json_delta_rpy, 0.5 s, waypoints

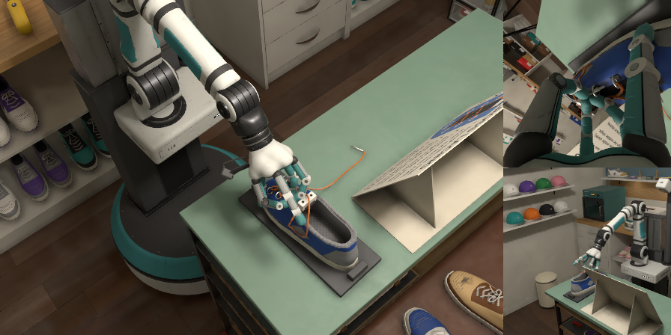R 632 -18 120, 64 -4 -76, 9 100 2, 3, tips 0 -9 132, 98 -32 141, 7 9 133, -6 6 132, -93 -30 143. Base. Camera 1087 -420 1114, -48 33 -81, 66 75 -8

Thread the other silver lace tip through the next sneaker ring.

{"arm": {"position": {"x": 0.4, "y": -0.2, "z": -0.7}, "rotation": {"roll": 0.1, "pitch": 0.1, "yaw": 0.1}, "grip": 0.00, "thumb": {"thumb_x": 0.0, "thumb_y": 2.6, "thumb_z": -1.6}, "index": {"index_x": 6.6, "index_y": -2.2, "index_z": -5.4}, "middle": {"middle_x": -2.3, "middle_y": -3.5, "middle_z": -2.2}, "ring": {"ring_x": 2.0, "ring_y": -1.0, "ring_z": -1.0}, "little": {"little_x": -5.6, "little_y": -1.6, "little_z": -2.7}}, "base": {"forward": 0.0, "left": 0.1, "turn_left": 0.0}}
